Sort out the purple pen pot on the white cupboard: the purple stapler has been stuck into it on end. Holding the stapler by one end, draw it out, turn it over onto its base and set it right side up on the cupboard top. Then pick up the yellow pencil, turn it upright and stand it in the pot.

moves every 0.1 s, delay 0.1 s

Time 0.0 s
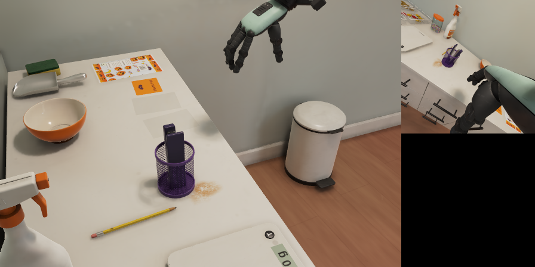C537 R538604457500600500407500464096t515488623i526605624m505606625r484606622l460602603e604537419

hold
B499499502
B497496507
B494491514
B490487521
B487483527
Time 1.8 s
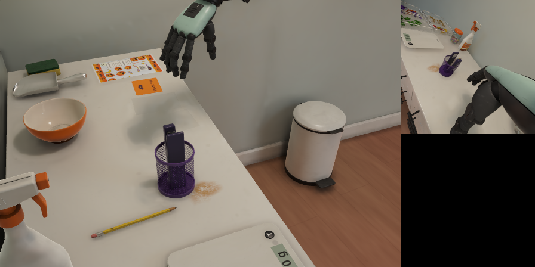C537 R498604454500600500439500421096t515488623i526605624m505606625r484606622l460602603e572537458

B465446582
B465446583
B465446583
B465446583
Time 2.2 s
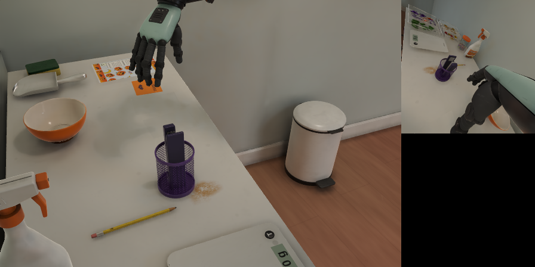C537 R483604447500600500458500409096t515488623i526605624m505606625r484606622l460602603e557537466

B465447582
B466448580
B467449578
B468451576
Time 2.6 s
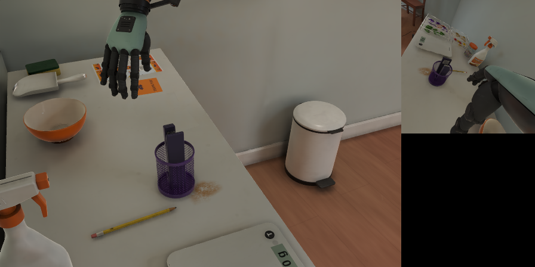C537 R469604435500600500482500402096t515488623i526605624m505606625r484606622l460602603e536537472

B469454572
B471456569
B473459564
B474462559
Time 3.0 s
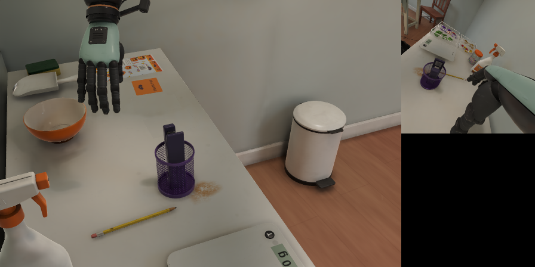C537 R459604421500600500505500400096t515488623i526605624m505606625r484606622l460602603e516537472

B476465554
B478469549
B481473544
B483477537
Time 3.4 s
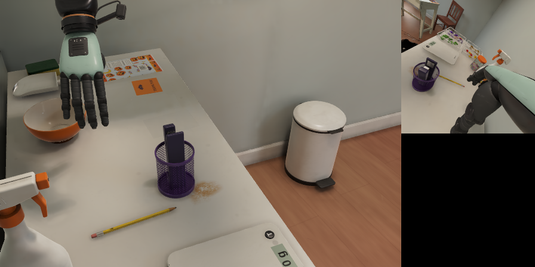C537 R454604410500600500521500402096t515488623i526605624m505606625r484606622l460602603e501537470

B486481530
B489486524
B492493518
B495499510
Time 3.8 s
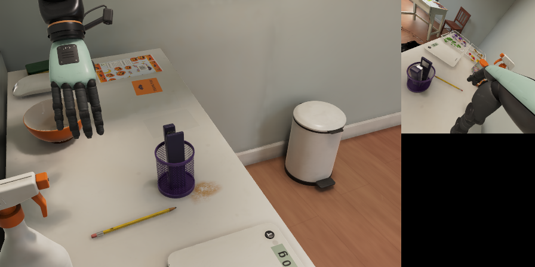C537 R452604403500600500531500405096t515488623i526605624m505606625r484606622l460602603e493537467

hold
hold
hold
hold
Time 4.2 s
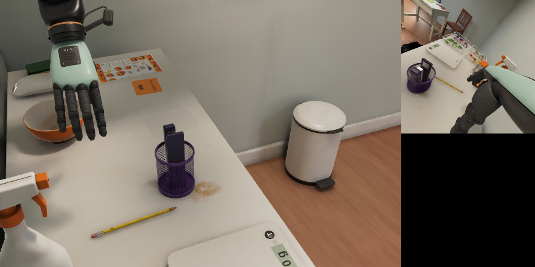C537 R453604402500600500532500405096t515488623i526605624m505606625r484606622l460602603e493537467

hold
Rr501490501l500498501
Rr504458494l505476507
Rr505437467l511447495
Rr504449447l512440467
Rr501478457l507462454
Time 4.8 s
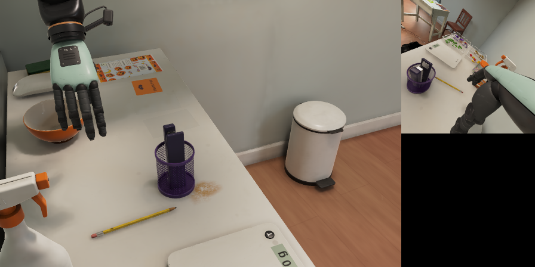C537 R453604402500600500532500405096t515488623i526605624m505606625r488563614l466575610e493537467

Rr500496479l502489466
Rr500499493l499501485
Rr500500495l500501493
R501500501499502499500t500503501i500497501m500496500
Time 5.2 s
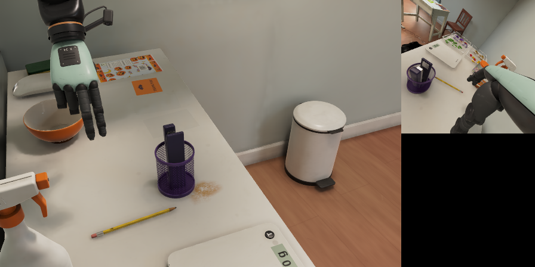C537 R453604402500600500532500405096t515488623i526605624m505606625r489539570l473537564e493537467

R503500503498506497500t500507501i499493501m500493500
R505501505497510495500t500510501i499490501m500490500
R506502505496514494500t500511501i499490500m500489500
R506502506496516494500t500510500i499490500m500489500
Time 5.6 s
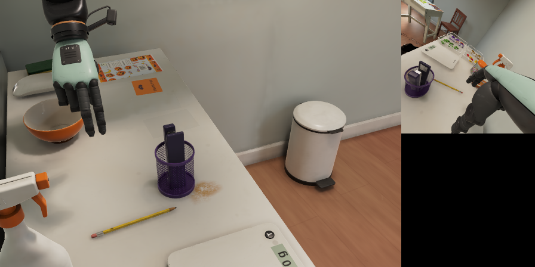C537 R454604403504600497524496403089t515495624i525598626m505599625r489540566l473538559e495540470

R507502507496516494500t500511500i499490500m500489500
R508501507495516493500t500511500i499490500m500489500
R508501507495516493500t500505500i500499500m500497500r500500499
R507502508495516493500t501517499i500493500m500492499r500500497l500500498
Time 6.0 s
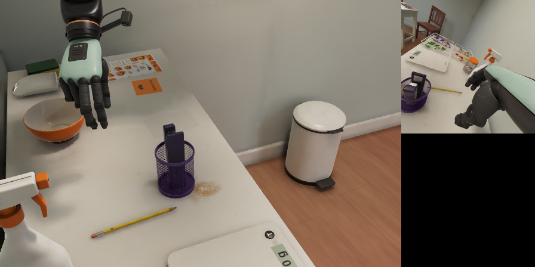C537 R458605406512599488499488401063t515508625i524585626m505585625r489540566l473538559e504550476

R508502507495516493500t500501500i500498500m500498500r500499500l500500501
R508502507495516493500t500502500i500499500m500498500r500500501l500500501
R507502506495515493500t499495500i500500499l500500501
R507502507495516493500
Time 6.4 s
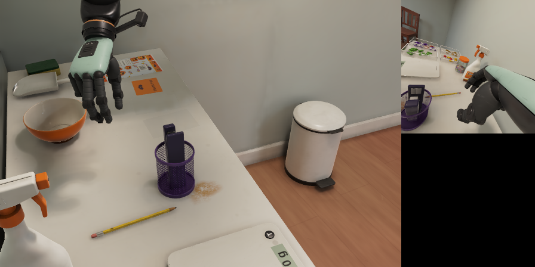C537 R461605408518596477473482405052t515515625i524582626m505581625r489540566l473538560e515557481

R507501508495516493500i500499500
R509502508496516494500
R508502507496516494500
R509503507495516493500
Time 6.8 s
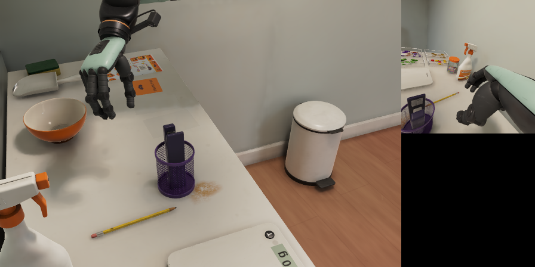C537 R465606411521591464447480418054t515513624i524581625m505581625r489540566l473538560e531564486

R508502508494515492500
R511502509494514491500
R512503510493512490500
R513504511493511489500
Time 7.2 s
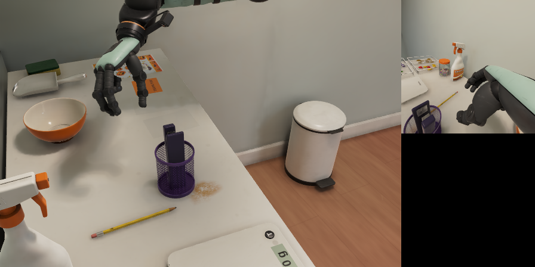C537 R469606414522586453429481432054t515513624i524581626m505581625r489540566l473538560e541567488

R513503512492511488500
R514503512492511488500
R515504512492510488500
R515504512491510488500
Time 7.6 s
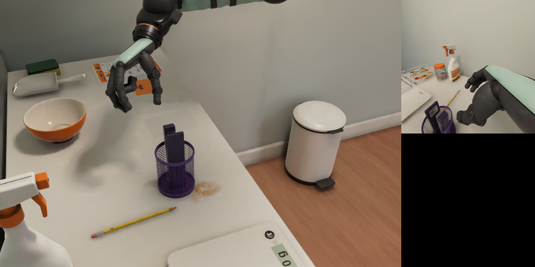C537 R475607419527575439416487447054t515513624i524581626m505581625r489540566l473538560e551568490

R514504512492510488500
R512503511493509489500
R510502508494507491500
R507502505496504495500
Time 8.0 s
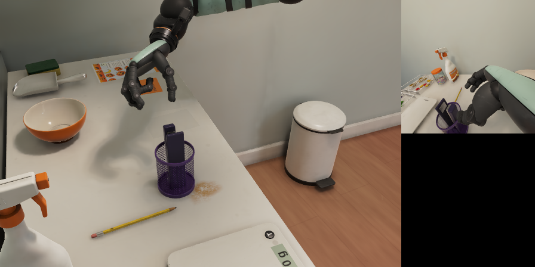C537 R481608423529561426408497461054t515513624i524581626m505581625r489540566l473538560e560569491

R503501502499502498500
hold
hold
R501505495t500502500i500498500m500498500
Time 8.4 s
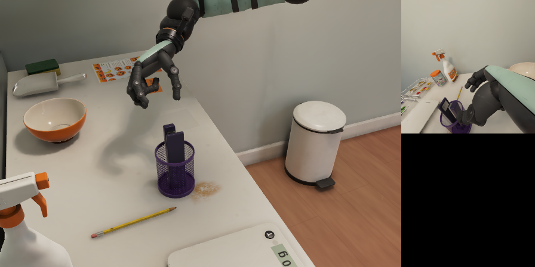C537 R483608424528557423406500465054t515513624i524581626m505581625r489540566l473538560e563569491

R504510490t500505500i500495500m500495500
R506514485
R507516483t500505500i500495500m500495500
R507515484t500504500i500498500m500498500
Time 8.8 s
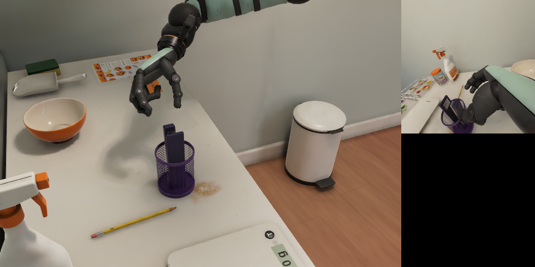C537 R484612420529557423406500465046t515516624i523577626m505577625r489540566l473538560e564569491

R506513487t501512498i500494499m500495499r500500497l500500498
R504510489t500501500i500499500m500499500r500500499l500499500
R504509490t500499500i500498500m500499500r500500501l500500501
R503506492t500499501i500497500m500497501r500500502l500500501
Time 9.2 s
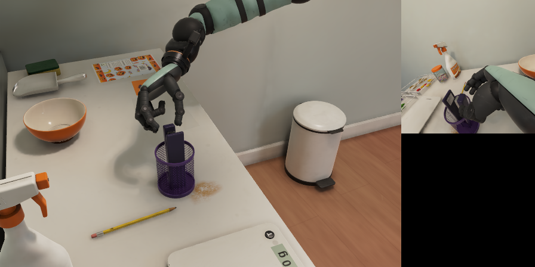C537 R487618414529557423406500465033t515525624i523572625m505573625r489540564l473538559e564568491

R502505495t500503500i500495500m500496500r500500501
R501503497t500504500i500495500m500495500
Rt500504500i500495500m500495500
Rt500504500i500495500m500495500
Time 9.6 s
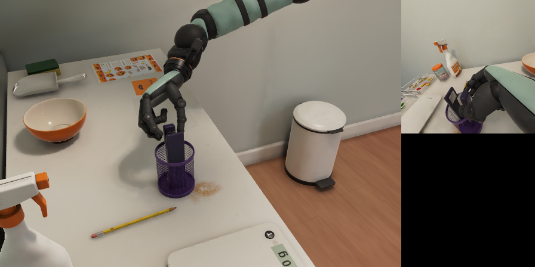C537 R488620411529558423406500465030t515524624i522569625m505569625r489540566l473538560e564568492

Rt500504500i500495500m500495500
Rt500504500i500495500m500495500
Rt500499500i500499500m500495500
Rt500507498i500496499m500497499
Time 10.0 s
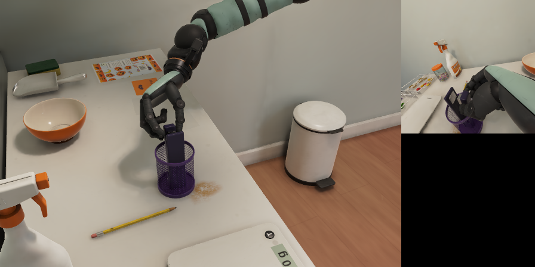C537 R488620411529558423406500465022t515527625i522564626m505564626r489540566l473538560e564568492

Rt502522493i499490497m500492496r500500497l500500498
Rt504534486i499484494m500487493
Rt504535485i499483493m500485492r500500497l500500497
Rt504535485i498481493m500483492r500500497
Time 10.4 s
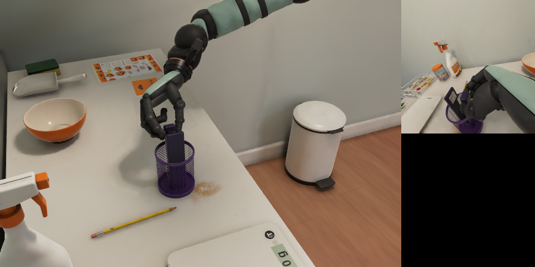C537 R488620411529558423406500465018t515529624i522562625m505563625r489540564l473538558e564568492

Rr500500497l500500498
R500499500r500500497l500500498
R500496500r500500497l500500498
R501492499
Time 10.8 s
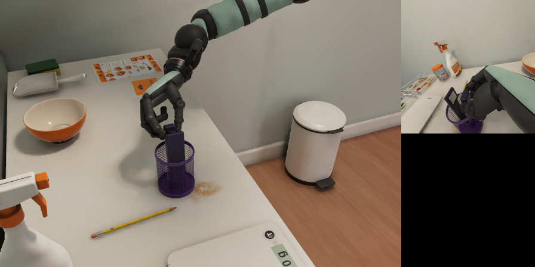C537 R488620411529558423406500465018t514530624i522562625m505562625r489540560l473538555e564568492

R501484498t505535485r500501497l500501498
R501476497
R500465497
R501458497t506535485r500501499l500501498
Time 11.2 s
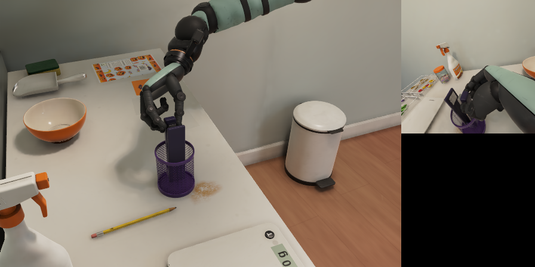C537 R488614411528558423406500465018t514530624i522562625m505562625r488541557l473538553e566568492

R501456497499500501500
R500459498499499502500
R497469499501498505500
R493480499501496509500
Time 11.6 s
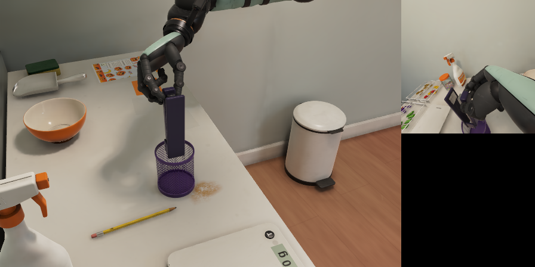C537 R489595410528558423406499465018t515530624i522562626m505562625r488542556l472539551e567568492

R492490500502495513500
R489497502502494517500
R490501502502493518500
R489501502502494517500
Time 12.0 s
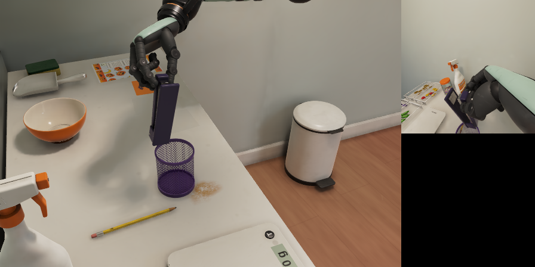C537 R485590410521566428411483458018t515530624i522562626m505562625r488542556l472539551e565568492

R489501502502494517500
R489501502503494517500
R489501502503494517500
R490502502503494518500
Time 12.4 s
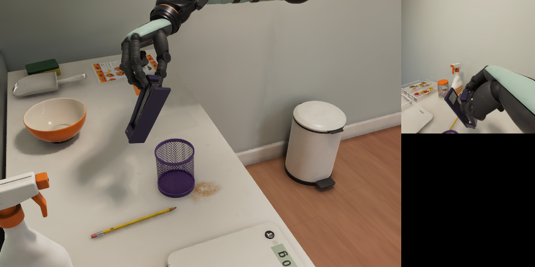C537 R480591411510573432423463449018t515530624i522562626m505562625r488542556l472539551e562569491

R490501502502494518500
R490501502502494517500
R489501502503494517500
R490502502503494517500
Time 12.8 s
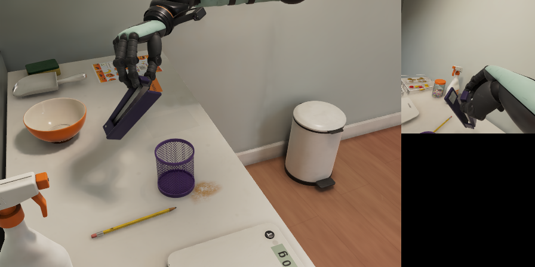C537 R475592412496577436440447440018t515530624i522562626m505562625r488542556l472539551e560569491

R490505502504493517500
R490509502506493516500
R490513501509494514500
R493518500511494513500
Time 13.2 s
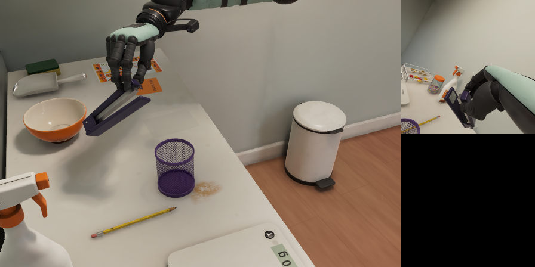C537 R469595413482578441462439431018t515530624i522562626m505562625r488542556l472539551e555569490

R492520500512494513500
R492521501512494513500
R492521501512494513500
R492522500513494513500
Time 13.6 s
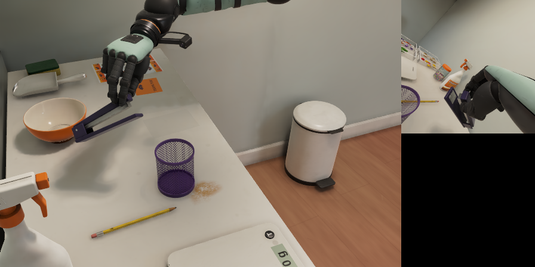C537 R465604414471583453480447418018t515530624i522562626m505562625r488542556l472539551e551568490

R493522500513494513500
R493521501512494512500
R492521501512495512500
R492522501512495513500
